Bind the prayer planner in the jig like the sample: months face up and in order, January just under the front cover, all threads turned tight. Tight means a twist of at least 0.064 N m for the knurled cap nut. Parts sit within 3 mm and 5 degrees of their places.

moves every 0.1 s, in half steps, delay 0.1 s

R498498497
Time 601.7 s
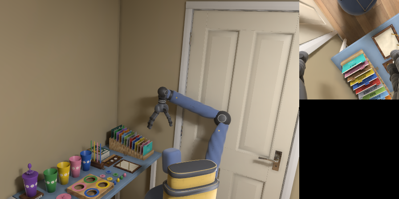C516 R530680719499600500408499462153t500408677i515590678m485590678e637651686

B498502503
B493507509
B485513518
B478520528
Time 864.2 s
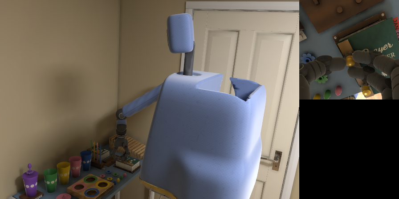C516 R457746699500600501590500544005t500484659i515515660m485508659e546597703

R497500495500598500500
R497498495500598500500
R495500496500598500500
R496500498500598500500e501524497
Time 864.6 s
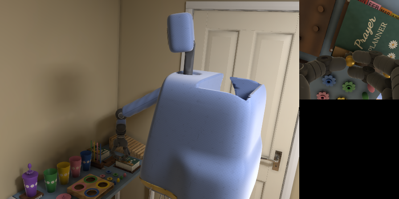C516 R456746700500600501596500471005t500484659i515515660m485508659e549602703

R496498498500600500500
R495498498500600500500
R495498498500598500500
R496500500500598500500e500522496
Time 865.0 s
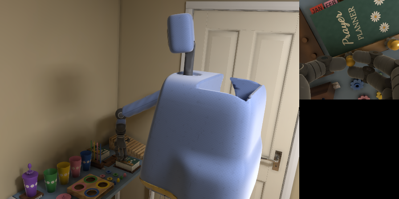C516 R456746700500600500550500414005t500484659i515515660m485508659e551607702

R496498500500598500500
R497498499500598500500
R498498501500598500500
R498498501500598500500e502520496
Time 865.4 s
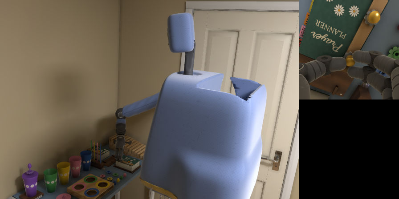C516 R456746701500600500488500401005t500484659i515515660m485508659e553611702

R498498501502600499500
R498498501502600499500
R498498501500598500500
R500498500500598500500e502518496
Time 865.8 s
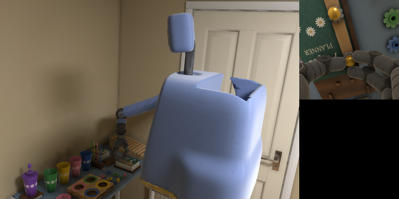C516 R457746701500600500424500435006t500483659i515515660m485508659e555615701

R500498500502600499500t500504498m500499500
R500498500502600499500
R502498499500598500500
R503498498500598500500e507516496
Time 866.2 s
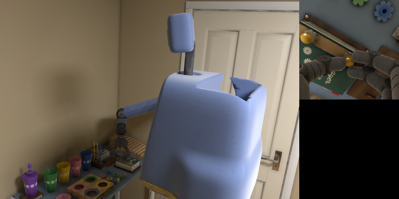C516 R457746701500600500400500505006t500483659i515514659m485508659e557619700

R503498498500596500500
R501498497500594500500
R502498496501596497500
R502498495501596497500e497516495
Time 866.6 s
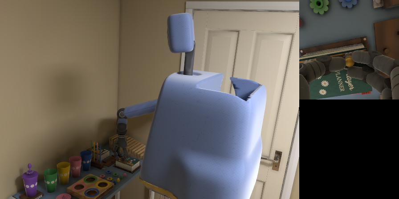C516 R458746701499600500435499576005t500483659i515514660m485507659e560623699

R501498497500570500500
R501498497500530500500
hold
hold
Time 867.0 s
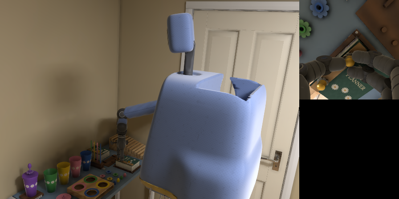C516 R458746700500600500479500598005t500483659i515514660m485507659e560625699

R502496499500498500500t500502499i500499500
R500496500500494500500t500501500
R500496500500494500500t500499500i500501500m500501500
R500496500500488500500t500498500i500503500m500503500
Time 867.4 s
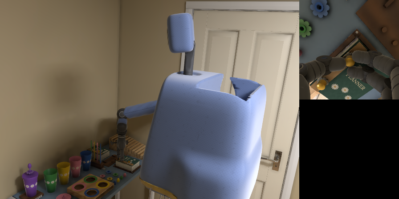C516 R458746700500600500477500597005t500483659i515514660m485507659e560625699

R500496500500456500500t500497500i500504500m500504500
R500496500500422500500t500496500i500505500m500506500
R501496502500406500500t500496500i500503500m500509501e489484504
R498496501501404502500t500499499m500508501
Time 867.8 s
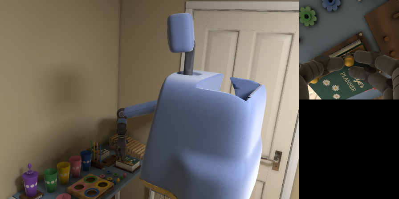C516 R458746701500600500454500589011t500480659i515517660m485510659e560623699

R498496501501404502500
R497496499500404500500t500501500e486484503
R496496500500406500500t500501500m500501500
R495498498500406500500
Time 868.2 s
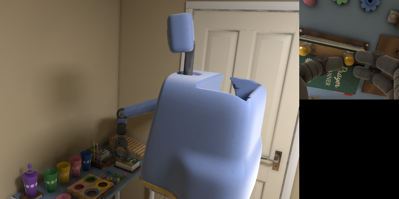C516 R457746702500600500404500527019t500478658i515519660m485519660e558619700

R498498497500404500500
R496496498500404500500e488484502
R495496496500404500500
R496496493500404500500
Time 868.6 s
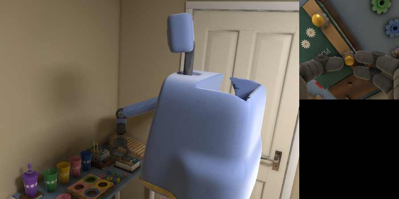C516 R456746702500600500410500455018t500479658i515519660m485519660e555616701

R499498494500404500500e488482502
R499498494498406501500
R497496495499406503500
R501496493501404502500
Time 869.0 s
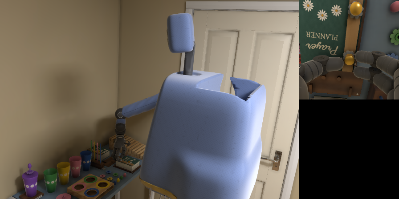C516 R455747701500600500463500407018t500479658i515519660m485519660e552612702

R502496492500404500500e485482502
R501496490500404500500
R501496493501404502500
R502496492501406502500
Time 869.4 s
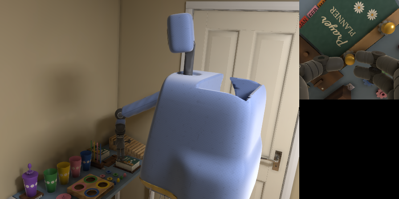C516 R455747700500600500535500406018t500479658i515519660m485519660e550608702

R505496493500406500500e489480501
R508498493500404500500e485478502
R504496495500404500500e489478501
R507496496500404500500
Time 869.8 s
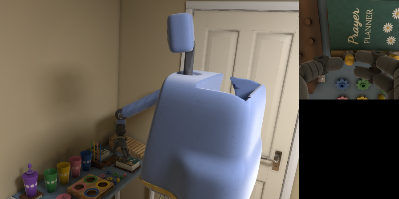C516 R456747699500600500589500454018t500479658i515519660m485519660e549603703

R507496496498406501500
R507496496498406501500
R506496499501404502500e487478501
R504498500501404502500
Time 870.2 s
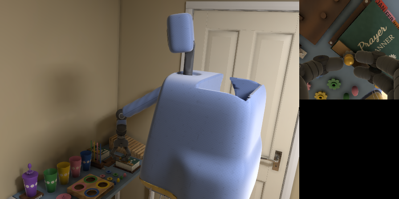C516 R458747699500600500597500525018t500479658i515519660m485519660e548599703

R505496502500406500500
R506496503500406500500
R506496503500404500500e486478499
R504496502500406500500
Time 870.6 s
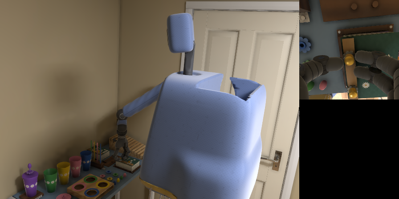C516 R459747699500600500555500583018t500479658i515519660m485519660e545594703

R503496501500438500500
R499496498500476500500
R501498497
hold
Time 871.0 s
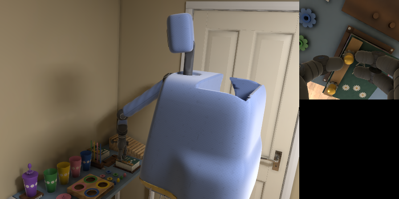C516 R459747700500600500511500599018t500479658i515519660m485519660e543591703

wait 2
R500496496t500505500i500495500m500495500
R499496494
Rt500505500i500495500m500495500
R500498496t500499500i500499500m500495500
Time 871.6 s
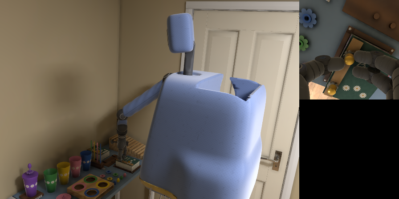C516 R459747700500600500511500599012t500482659i515516660m485516660e542591703

Rm500495500
Rm500495500
Rm500495500
R501496497500508500500t500502499i500498499m500500499
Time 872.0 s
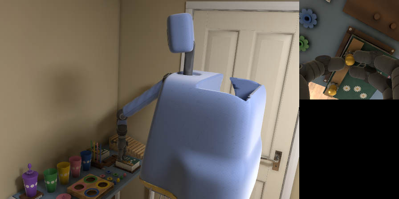C516 R459747700500600500511500599009t500482659i515516661m485510660e542591703

R500496496500542500500t500504498i500496498m500500498
R501498493500576500500t500505498m500500498e512522500
R500498491500592500500i500496498m500499499
R498496492502596499500
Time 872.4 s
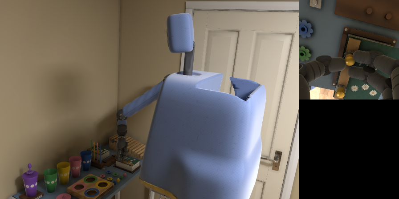C516 R458747700500600500533500594007t500483658i515515660m485509659e544593703

R496496493502598499500
R496496493500598500500t500504499i500494498m500498500e506522499
R497496495500596500500
R495496496502596499500
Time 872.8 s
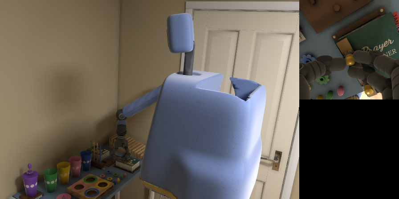C516 R457747698500600500592500539005t500484658i515516660m485508658e547598703

R495498496502596499500
R495498496500596500500
R495496498500596500500e498522497
R495498498502596499500
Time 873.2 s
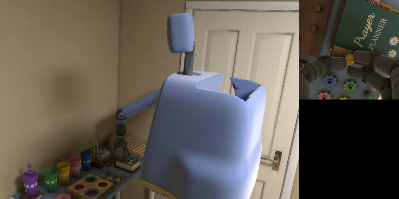C516 R456747698500600500594500467004t500484658i515515661m485506658e549603703

R495498498502596499500
R496496500500596500500
R497496502500598500500
R497498502500598500500e502522496
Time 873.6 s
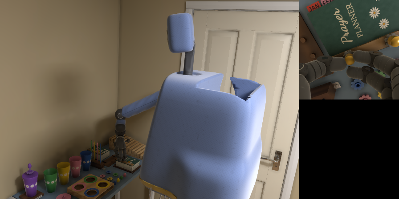C516 R456747699500600500556500417004t500484658i515515660m485506658e550608702

R498498501502596499500
R498496501502596499500
R499496503500596500500e502520496
R501496502500596500500
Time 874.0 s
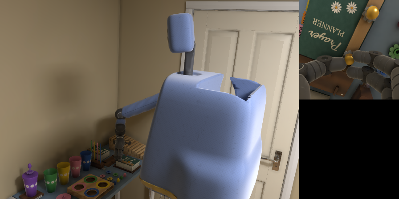C516 R455747701500600500476500403004t500484659i515515660m485506658e552612701

R503498501500596500500
R503496501500598500500
R502496499502598499500e502516496
R503496498501596497500
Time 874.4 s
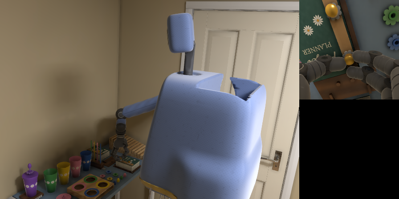C516 R456747702500600500416500445004t500484659i515515660m485506658e555616701

R503498498500596500500
R502498496500596500500
R504496495500596500500e507516496
R503496494502596499500
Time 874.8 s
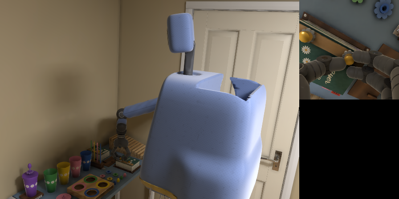C516 R457747702500600500400500507004t500484659i515514660m485506658e558620700

R502496492502596499500
R502496492500596500500
R502496492500596500500e504516495
R501496493500592500500
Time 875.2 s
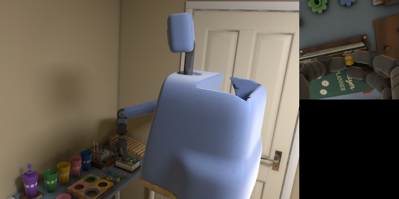C516 R458747701500600500430500572004t500484659i515514660m485506658e560623699

R499496494500564500500
R500496496500526500500
hold
R499496498502500499500
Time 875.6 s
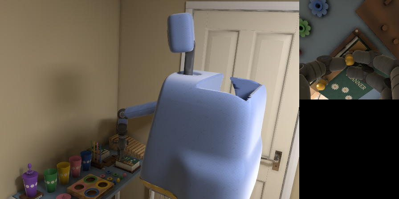C516 R459747700500600500479500598004t500484659i515515660m485506658e561625699

hold
hold
R498496497500496500500t500503498i500497499
R499496498500494500500t500501500i500499500
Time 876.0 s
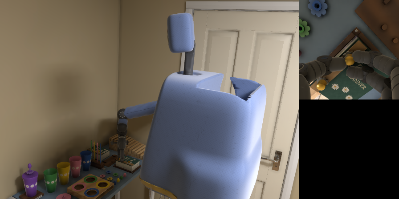C516 R459747700500600500480500598004t500484659i515515660m485506658e561625699

R499496498500492500500t500499500i500501500m500501500
R499494498500486500500t500497500i500502500m500503500
R497496499500454500500t500496500i500504500m500504500
R497496502500420500500t500495500i500505499m500508500e489486504
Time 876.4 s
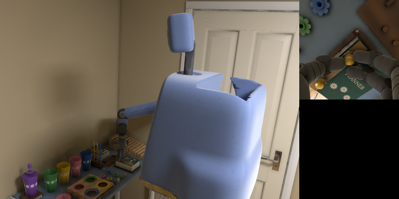C516 R459747701500600500476500597006t500483659i515516661m485507658e561625699

R497496502500406500500i500503499m500510501
R497496502500404500500t500500499i500501500
R498496501500406500500m500505501e486484503
R497496499500406500500t500501500m500502501
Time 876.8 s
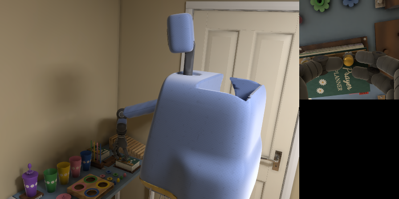C516 R458747701500600500420500560018t500478659i515520660m485517659e559622700

R495496498499404503500m500501501
R495498498499404503500
R496496498500404500500e483484503
R495496496500404500500
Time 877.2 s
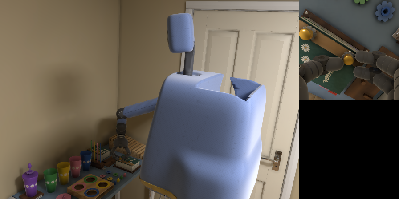C516 R457747702499600500400499491018t500479659i515520660m485519660e557619700

R493494495501404502500
R498498492500404500500e485484502
R498496492500406500500e483480503
R498496492501406502500
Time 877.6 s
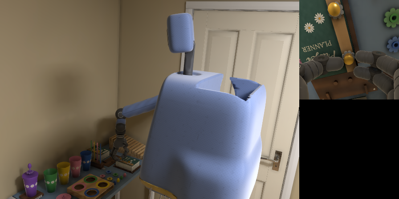C516 R456747701500600500432500426019t500479659i515520660m485519660e554614701

R499496494501404502500
R502496492500404500500
R501496490500404500500e485482502
R501496490500402500500e485480502
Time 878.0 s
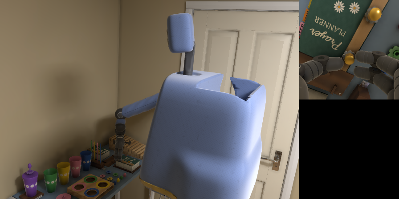C516 R455747700500600500499500400019t500479659i515520660m485519660e552611702

R502496492500402500500e489482501
R505498493500402500500
R506496494501404502500
R508496493498404501500e492480502
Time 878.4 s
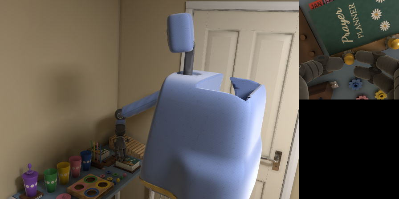C516 R455747699500600500568500426019t500479659i515520660m485519660e549606702

R506496494498404501500e489480501
R505496497501406502500e489482501
R506496499501406502500
R508496498500404500500
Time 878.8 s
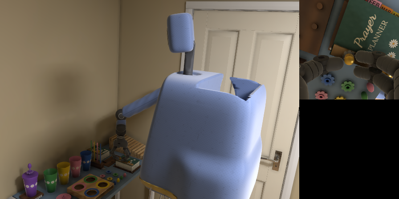C516 R457747699500600500600500490019t500479659i515520660m485519660e548601703

R506496499500404500500
R506496499500404500500e488480500
R505496502500404500500
R504496502498406501500e481478499
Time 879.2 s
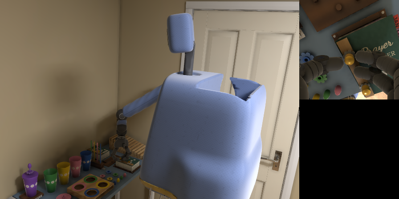C516 R458747699500600500585500552018t500479659i515520660m485519660e546597703

R504496502498406501500
R505496504501410502500
R504496502501440502500
R501496497500478500500
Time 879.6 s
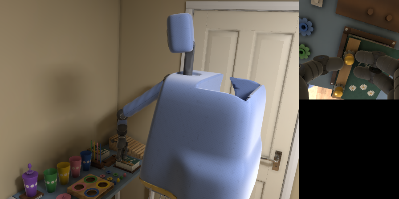C516 R459747700500600500529500596018t500479659i515520660m485519660e544592703

hold
hold
R498496497t500504500i500496500m500497500
R497496495t500505500i500495500m500495500
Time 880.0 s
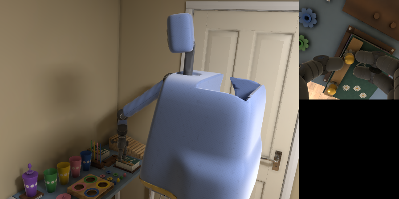C516 R459747700500600500512500599018t500479659i515520660m485519660e543591703

R500498496t500505500i500495500m500495500
Rt500504500i500499500m500495500
Rt500498500m500495500
Rm500495500
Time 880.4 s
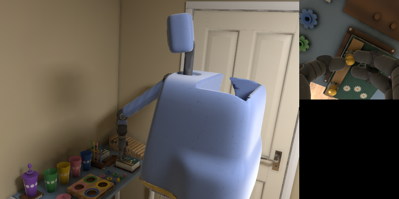C516 R459747700500600500512500599010t500483659i515516661m485515660e543591703

Rm500495500
R500498496500506500500t500502499i500498499m500500499
R499496494500540500500t500504498i500497498m500500498
R500496491500578500500t500506498i500495498m500499499
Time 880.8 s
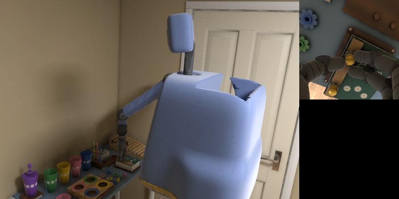C516 R459747700500600500514500599009t500482659i515517660m485509660e543591703

R500496491502594499500m500498499e509524500
R498498492502596499500i500495498e506522499
R496496493502596499500i500494498m500498500e503526498
R497496495500598500500e511528499
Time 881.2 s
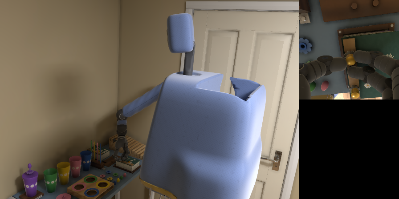C516 R458747699500600500571500570005t500485658i515516660m485508658e545596703

R495496496500598500500m500499500
R497498495502596499500t500503498
R495498496502596499500
R494496497500596500500e501520497
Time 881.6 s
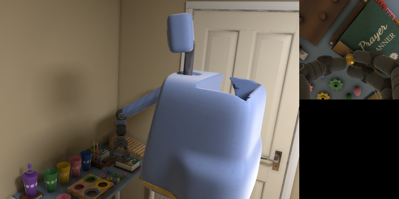C516 R457747698500600500599500512004t500485658i515516660m485507659e548601703

R494496497500596500500
R494496497500596500500
R495498498502596499500
R496496500502596499500
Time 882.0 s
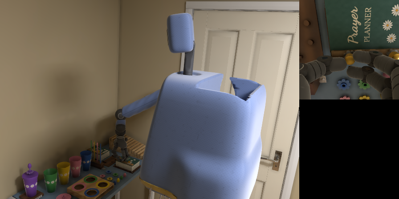C516 R456747699500600500582500442004t500485658i515515660m485507659e550606702

R497496499500596500500e502522496
R496496500500598500500
R498496501502598499500
R498496501502596499500
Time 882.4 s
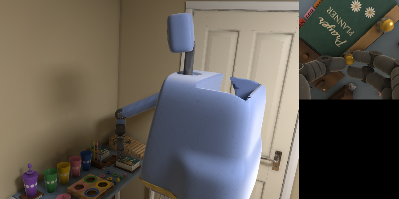C516 R455747700500600500522500402004t500484658i515515660m485507659e551610702

R498496501500596500500e502518496
R500496500500596500500
R500496500502596499500
R502496499502596499500
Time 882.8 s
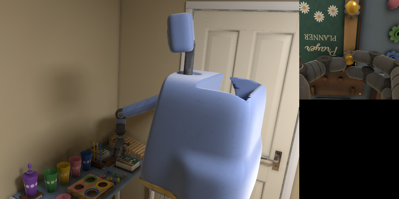C516 R456747701500600500442500418005t500484658i515514660m485507659e554614701

R502496499500596500500e507520496
R502496499500598500500
R502496496500598500500e502516496
R502496496500596500500
